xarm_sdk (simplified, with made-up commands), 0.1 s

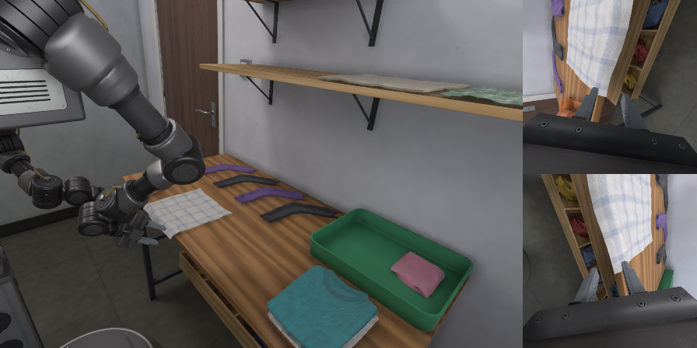R 293 -73 13, 78 -8 -62, 61 -6 79, 42. L 314 130 12, 78 -8 -62, -61 6 -79, 42. Base. Camera -40 -805 585, 68 60 -41, 68 -73 5
right.set_servo_cartesian([293.4, -72.6, 12.7, 128.0, 0.2, 84.3])
right.set_gripper_position(325)
left.set_servo_cartesian([314.4, 129.6, 11.5, -128.0, 0.0, -95.6])
left.set_gripper_position(326)
base.move(0.0, 0.0, 0.0)

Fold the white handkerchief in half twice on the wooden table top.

right.set_servo_cartesian([299.5, -72.8, 9.1, 128.0, 0.3, 84.3])
left.set_servo_cartesian([319.9, 128.7, 8.4, -128.0, 0.0, -95.6])
